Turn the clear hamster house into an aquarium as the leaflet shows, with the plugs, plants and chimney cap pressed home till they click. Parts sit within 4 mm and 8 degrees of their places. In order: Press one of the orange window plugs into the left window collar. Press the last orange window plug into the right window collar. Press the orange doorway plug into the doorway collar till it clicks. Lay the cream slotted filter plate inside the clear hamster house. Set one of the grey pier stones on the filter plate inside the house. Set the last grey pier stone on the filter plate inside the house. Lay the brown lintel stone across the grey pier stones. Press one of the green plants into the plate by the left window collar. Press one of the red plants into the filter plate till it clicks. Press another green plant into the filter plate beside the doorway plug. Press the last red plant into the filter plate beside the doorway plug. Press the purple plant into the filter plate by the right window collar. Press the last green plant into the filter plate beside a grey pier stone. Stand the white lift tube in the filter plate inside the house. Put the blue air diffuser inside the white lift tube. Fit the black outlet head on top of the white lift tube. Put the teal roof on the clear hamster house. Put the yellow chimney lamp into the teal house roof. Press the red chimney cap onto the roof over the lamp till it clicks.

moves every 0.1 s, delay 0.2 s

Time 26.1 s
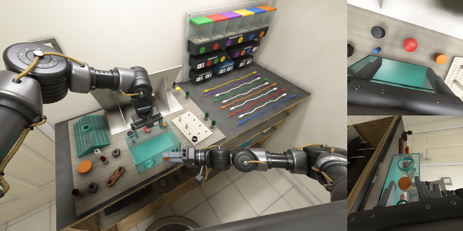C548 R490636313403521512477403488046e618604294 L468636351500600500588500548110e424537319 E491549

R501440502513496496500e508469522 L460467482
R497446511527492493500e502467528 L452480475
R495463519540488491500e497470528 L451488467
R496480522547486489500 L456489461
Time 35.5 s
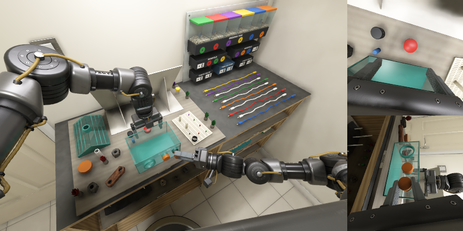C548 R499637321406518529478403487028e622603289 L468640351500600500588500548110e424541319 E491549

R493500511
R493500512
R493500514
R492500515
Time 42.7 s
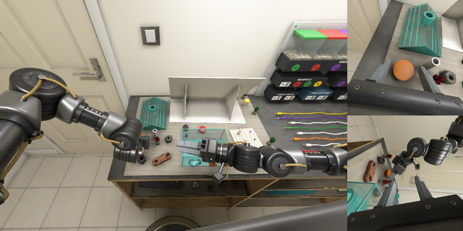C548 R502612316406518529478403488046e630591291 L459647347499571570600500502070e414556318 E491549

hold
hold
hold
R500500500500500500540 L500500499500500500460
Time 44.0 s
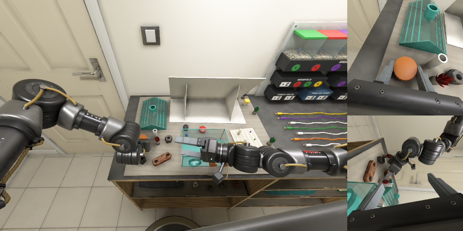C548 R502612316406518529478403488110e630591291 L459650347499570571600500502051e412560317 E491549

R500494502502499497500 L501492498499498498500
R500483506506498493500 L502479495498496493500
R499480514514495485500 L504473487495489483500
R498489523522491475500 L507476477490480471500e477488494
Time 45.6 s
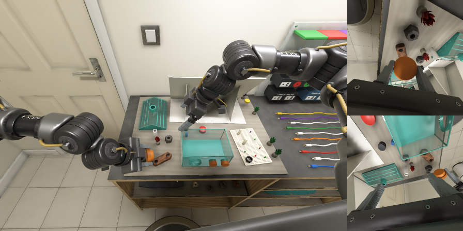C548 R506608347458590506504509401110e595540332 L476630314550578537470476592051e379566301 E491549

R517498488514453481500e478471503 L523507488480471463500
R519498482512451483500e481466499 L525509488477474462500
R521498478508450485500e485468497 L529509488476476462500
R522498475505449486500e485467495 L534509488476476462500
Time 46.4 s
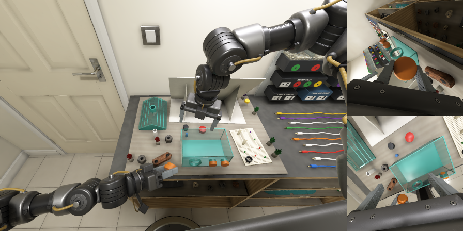C548 R521607337496600501599504486110e581517333 L501636304578535552444576534051e383620259 E491549

R502520546e489515507 L550509496486474472500
R501543529500499500500 L532506510492483482500
R499560511 L516504515496492491500
R498567501 L505502511
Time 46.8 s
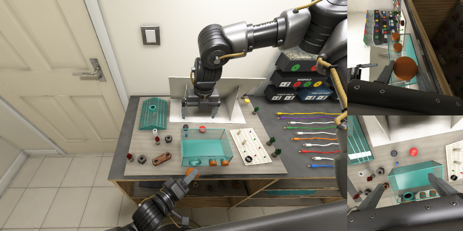C548 R523617351500600499600500503110e576521335 L520639304567518572473596500051e412639237 E491549

R498560498
R499546497
R501529498
R501512499
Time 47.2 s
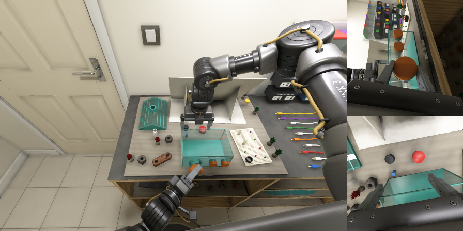C548 R523639351500600500600500503110e574538338 L521639306566518573474597499051e415639237 E491549

hold
R499500499
hold
hold
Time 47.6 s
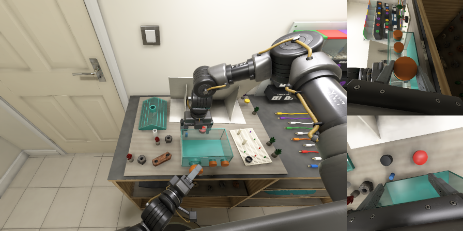C548 R523641351500600500600500503110e574541338 L521639305566518573474597499051e415639237 E491549

hold
R493499494500497500500 L499499498500497500500
R488499489500494500500 L498499497500495500500
R489499490500494500500 L498499500500495500500
L498499507500496500500
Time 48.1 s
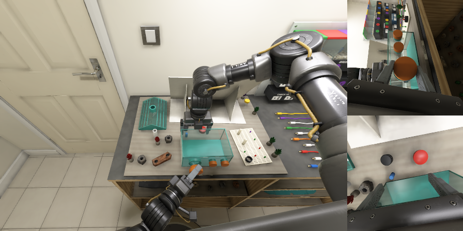C548 R520641348500600500600500506110e572540338 L520639305564519575474597498051e417640234 E491549

L498500511
L498500513
L497500517
L497500520
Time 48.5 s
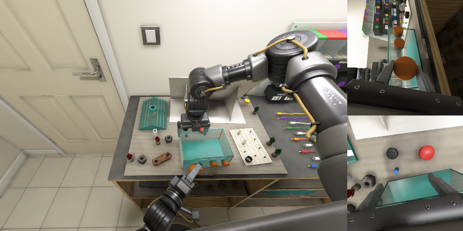C548 R519641348500600500600500508110e571540339 L520639307562519576474597497051e418640234 E491549

L497500522
L496500525
L496500523e499498517
L496500520
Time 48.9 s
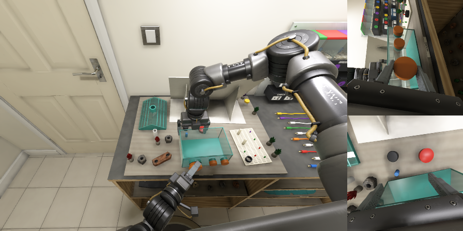C548 R519640350499600502600501507110e571540339 L520639310563519575475597497052e417639238 E491549

R500504487 L496500513
L497500507
L497500503
L498500500
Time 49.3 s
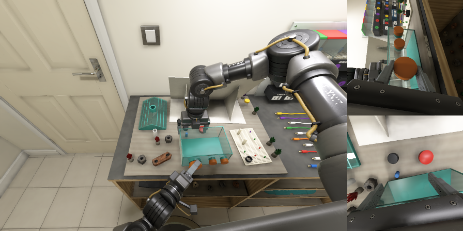C548 R519640350499600502600501507110e571540339 L520639309563519575475597498051e417639238 E491549

L499500502
L499500504
hold
hold
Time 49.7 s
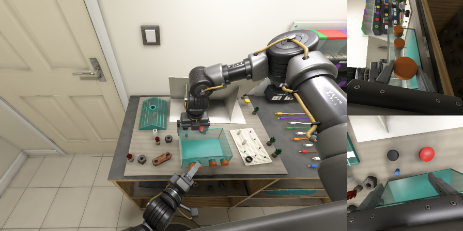C548 R519640348499600500600501507110e571540339 L520639308562519576474597497051e418640236 E491549

R504501499500499499500 L500500499500501500500
R506501502500500499500 L501500493499503500500
R506500503 L502500492499506500500
L502499494499507499500
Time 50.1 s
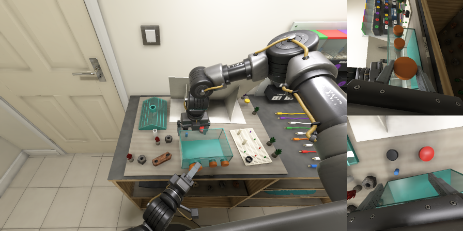C548 R520640349500600500600500507110e571540339 L520639306564519574474597497051e417639236 E491549

L501499497498508499500
R500500501 L500500498498508500500
L501500498498508500500
L501500498498508500500
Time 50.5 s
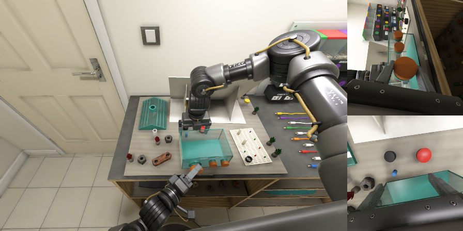C548 R521640349500600500600500507110e572540339 L521639305570520568475597497051e412638241 E491549

L501500498498507500500
L500500498499506500500
L500500498499504500500
hold
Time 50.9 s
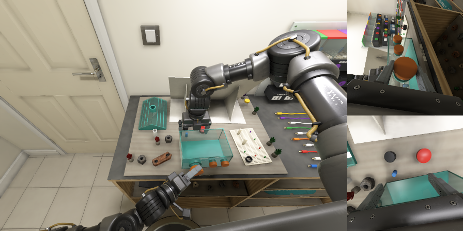C548 R521640349500600500600500507110e572540339 L521639304577522560474597498051e406635247 E491549

hold
hold
R501500499500501500500 L500500505501501500500
R502500498 L500500509502502500500e496495513
R502500498 L500500510e496495514
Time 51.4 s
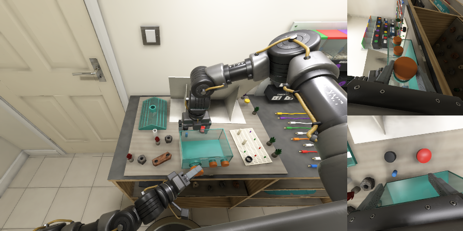C548 R521640349500600500600500507110e572540339 L521639305578522559474597498051e405634248 E491549

L500500509
L499500509
L499500511
L499499514
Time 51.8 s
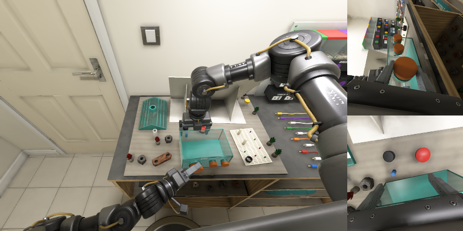C548 R521640349500600500600500506110e573540338 L521639308579521558474597499051e404633253 E491549

L499500516
R500501498499500500500 L498500517
L498499519
R499502494 L498499518
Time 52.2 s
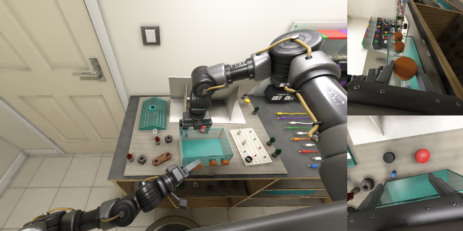C548 R521640350500600501600500506110e573540339 L521639312580521556474597500051e404631256 E491549

L498499515
L498500509
L499500502
L499500498
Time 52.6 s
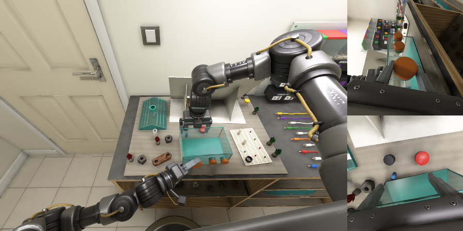C548 R521640351500600501600500506110e573540338 L521639312580521556474597500051e403631257 E491549

L500500495
L500500497
hold
hold
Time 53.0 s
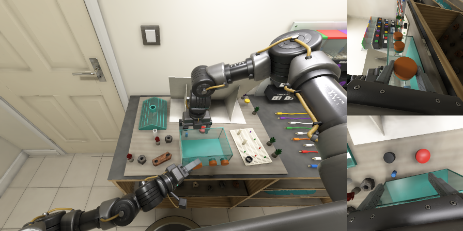C548 R521640349500600500600500506110e573540339 L521639310579521558474597499052e404632254 E491549

L500500501501500500510
hold
hold
hold
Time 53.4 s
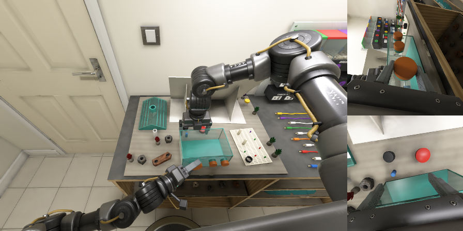C548 R521640349500600500600500506110e573540339 L521639310579521558474597499060e404632254 E491549

L500499501
L500499498
L501500495500500500500
Le500500499
hold
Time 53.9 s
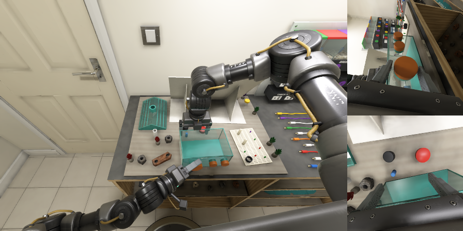C548 R521640349500600500600500506110e573540338 L521639309579521558474597499062e404633253 E491549

hold
hold
L500500497
L500500496
hold
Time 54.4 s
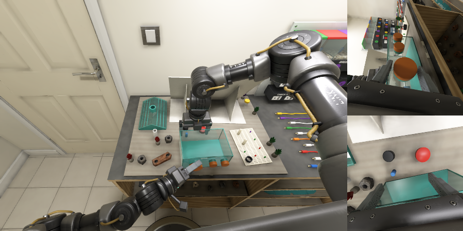C548 R521640349500600500600500506110e573540338 L521639309579521558474597500062e404633253 E491549

L500499499
hold
hold
hold
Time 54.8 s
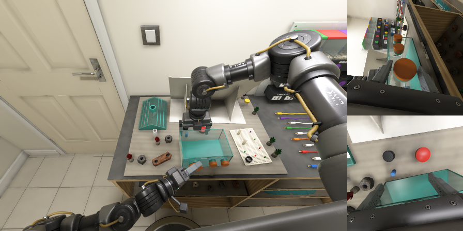C548 R521640349500600500600500506110e573540339 L521639308579521558474597499062e404633252 E491549

L500500500500500500460
L500500500500500500460
L500500500500500500460
L500500499500500500460
L500500499500500500490
L500500500500500500490
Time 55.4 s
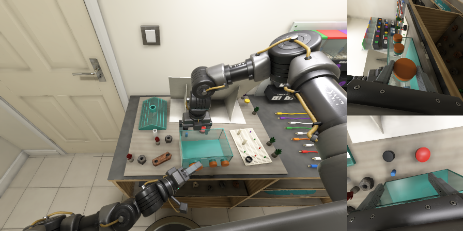C548 R521640349500600500600500506110e573540339 L521639308579521558474597499052e404633252 E491549

L500500501501500500490
L500500503501499500500
L499500507
L499500512
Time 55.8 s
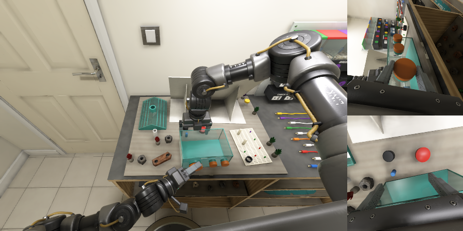C548 R521640349500600500600500506110e573540339 L521639308579521558474597500051e405633252 E491549

L498500519
L497500524
L497500523
L497500520
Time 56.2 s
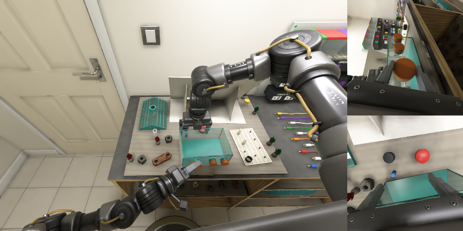C548 R522640351500600501600500506110e573540339 L521639311580521556474597501052e404632255 E491549

L498500514
L499500506e504502499
L499500500
L499500494
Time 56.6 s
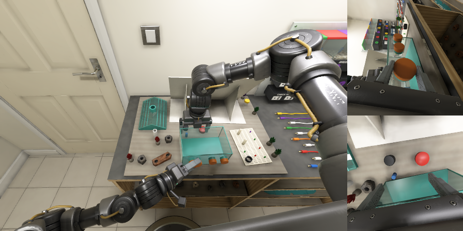C548 R521640351500600501600500506110e573540339 L521639312580521556475597500052e403631256 E491549

L500500494
hold
L500500499
L500500500
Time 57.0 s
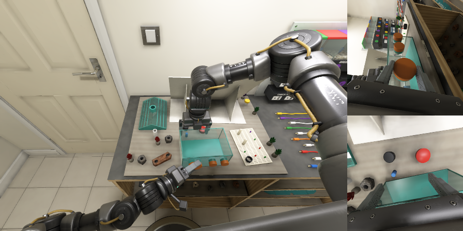C548 R521640349500600500600500506110e573540339 L521639309579521558475597499051e405633253 E491549

hold
R500500499500500500460 L500500500501500500517
R500500499500500500460
R500500499500500500460
hold
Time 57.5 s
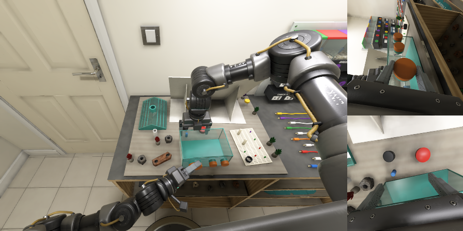C548 R521640349500600500600500506110e573540339 L521639309579521558475597500055e404633253 E491549

R500500500500500500460
R500500500500500501460
R500500500500500500460
R500500500500500500472
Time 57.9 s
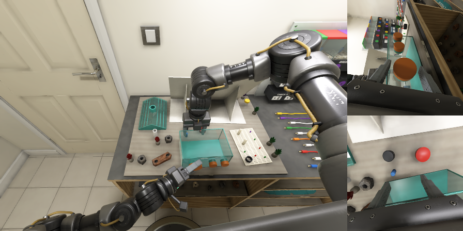C548 R521640349500600500600500506063e573540339 L521639309579521558475597500068e405633253 E491549

hold
hold
R500497500 L500500497
R500486501 L501499485
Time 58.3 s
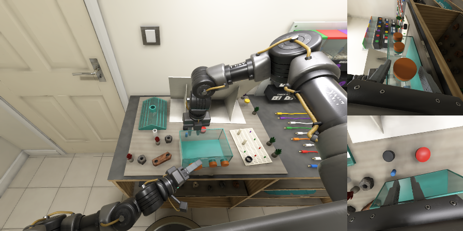C548 R521640349500600500600500506028e573540339 L521639309579521558475597500068e405633253 E491549

R500472503 L502493473499500500500
R503456503 L502472474e504505487
R509448502 L501450485e507502502
R525453499 L500437496501500501500e512499516
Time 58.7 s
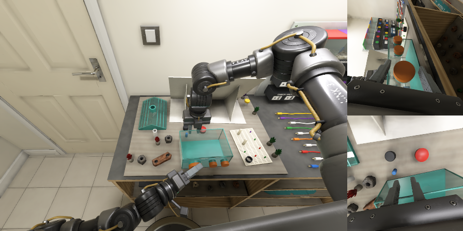C548 R521633349500600500600500506028e575534337 L521637302579521558474597499068e405635247 E491549

R542466496 L499438504503501505500
R552485493 L494457515509506517500
R555498491 L490478524516510529500e484457582
R549507492 L485495530518512533500e474434595
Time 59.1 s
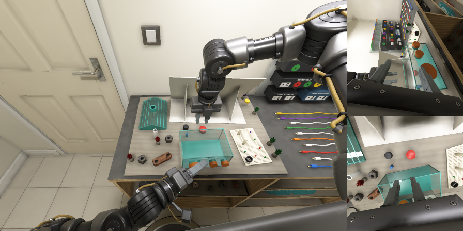C548 R533616349500600500600500506028e590524332 L521614301578523558470595502068e409632260 E491549

R542511494 L484502529516512530500e478417594
R538513493 L483505527514512528500e487402590
R539516492500499500500 L484506527514514529500e498392579
R542521492 L483506529515518532500e506392563
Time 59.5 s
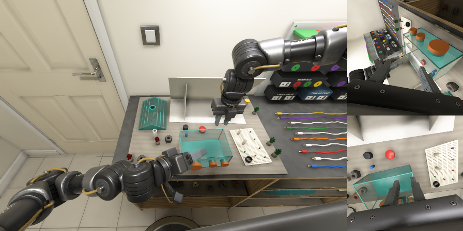C548 R553620345500600500600500506028e606527325 L515611312573543553435569533068e402603294 E491549

R545525492 L481507532515522534500e506405542
R546528492 L478507533514527534500
R543527492 L476505532513532534500
R533522494 L475503529512536532500
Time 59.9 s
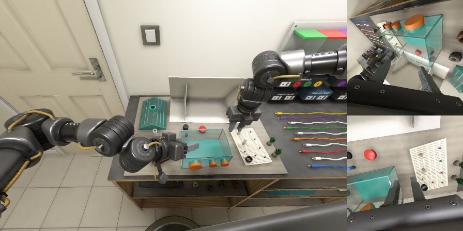C548 R568628342499600500600501507028e619533318 L509613323565560546427532560068e401568312 E491549

R522514496 L475502524512538530500
R511507498 L472502520512540529500
L469503515512541528500e505461503
L467502510512542526500e507464502
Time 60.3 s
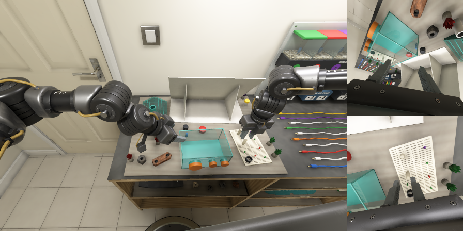C548 R581636340499600500600501507028e627538312 L499614334553580529461492592068e401550315 E491549

L464501504512543525500e505465500
L462501498512544524500
L459501491512546523500
L456501484510548521500
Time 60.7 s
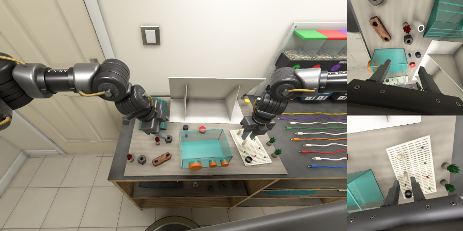C548 R581636340500600500600500507028e627538312 L484615337533593517532472590068e403537315 E491549

L453500477508549519500
L451500471506550516500e478479487
L450500467504551514500
L450500466502552513500
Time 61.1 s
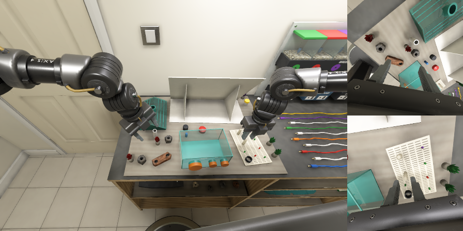C548 R581636340500600500600500507028e627538312 L468615331518597513582478552068e397528311 E491549

L450500465500552513500
L451501465498551511500
L455500469497547509500e476491483
L465500475497538507500
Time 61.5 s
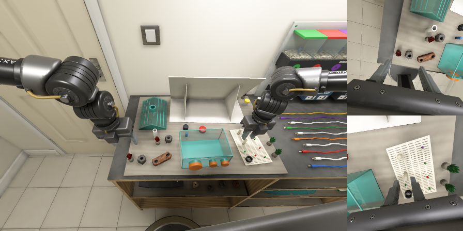C548 R581636340500600500600500507028e627538312 L448615317507600506599493485068e386523305 E491549

L477500484498526505500
L489500492
L497500498499504501500
hold
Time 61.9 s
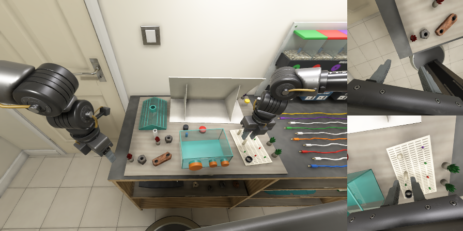C548 R581636340500600500600500507028e627538312 L436615309500600501581500442068e380521301 E491549

hold
R500509500
R501519500
R501523501e498519503
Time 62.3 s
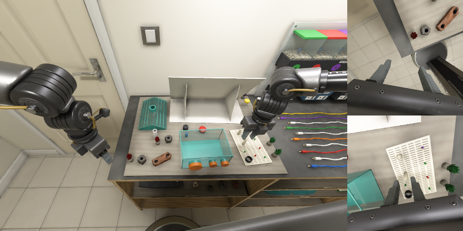C548 R581637340500600500600500507028e627539313 L435615308500600500580500441068e380521301 E491549

R501520501
R501512500
hold
hold
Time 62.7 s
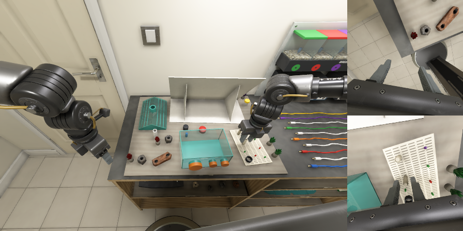C548 R581644340500600500600500507028e626544313 L435615308500600500581500441068e380521300 E491549

hold
hold
R500500500500500500472 L500500500500500500487
hold
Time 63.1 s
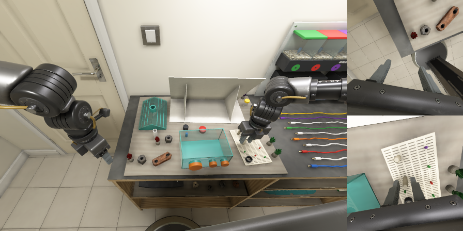C548 R581645340500600500600500507028e626544313 L435615308500600500581500441068e380521301 E491549

hold
hold
hold
hold
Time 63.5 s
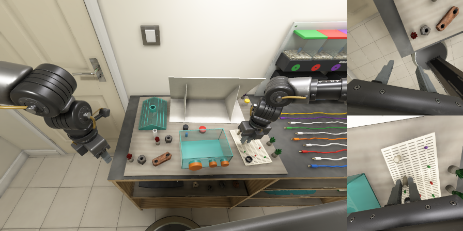C548 R581645340500600500600500507011e626544313 L435615308500600500581500441055e380521301 E491549

R500491500 L507503503501503499500
R500477500 L520508508502509497500
R498460500500501500500 L534518514504514495500
R496445500500504500500 L544529519505518494500
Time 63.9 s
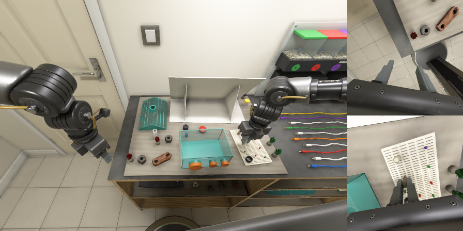C548 R581643340500600500600500507011e627543312 L437616309501600501579500439055e382523302 E491549

R486441499500513500500e495465499 L545540520506519494500e528537523
R470446498499527500500e482459509 L541547518506518494500e526542519
R456457497499540499500e470462519 L532545514505514495500
R446470496499549499500e459466525 L522536510504510496500
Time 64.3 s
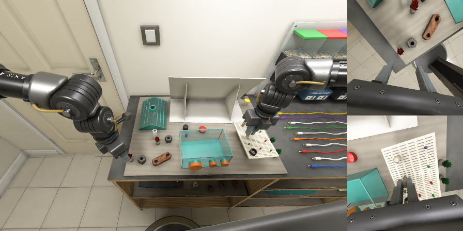C548 R577622340499600501600501495011e625530312 L453628316509599506562499421055e392537311 E491549

R441483495500553500500e452474528 L513523507503506497500
R441494495500554500500e449486529 L506511503
R441503495500555501500e447498529
R443511495500554501500e447504527
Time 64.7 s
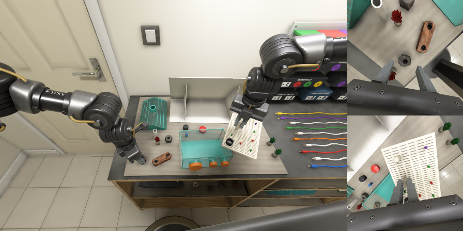C548 R557612339500600501576500434011e608519322 L462641320515598509551500414055e397546313 E491549

R450513496500547501500
R462511497500536500500
R476507498500523500500
R490503499500511501500
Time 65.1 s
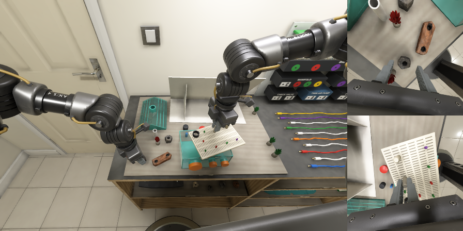C548 R536615337500600501517500401011e589522332 L462641320515598509551500414055e397546313 E491549

hold
hold
R500500500500500500500
hold
